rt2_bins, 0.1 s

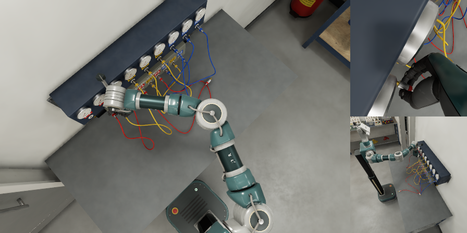R 684 -69 329, 17 63 -76, -5 -76 -65, 10, tips 17 32 124, 22 57 125, 7 57 124, -10 43 56, -22 42 51. Base. Camera 325 -86 1322, 16 -15 -97, -69 -72 0

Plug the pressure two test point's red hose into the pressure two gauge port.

0 132 128 128 128 128 128 255 128 128 128 128 128 128 128 128 128 128 128 128 128 128 128 128 128 128
